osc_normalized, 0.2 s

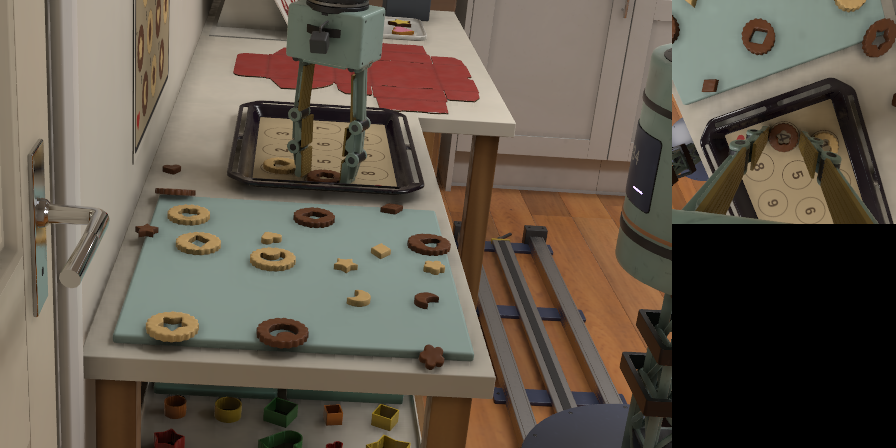R 630 54 828, 0 0 -100, 89 -45 0, 61. Camera 685 1638 1399, -4 -92 -39, -100 2 7

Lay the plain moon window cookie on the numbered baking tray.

[0.000, 0.000, 0.013, 0.000, 0.000, 0.000, 0.21]
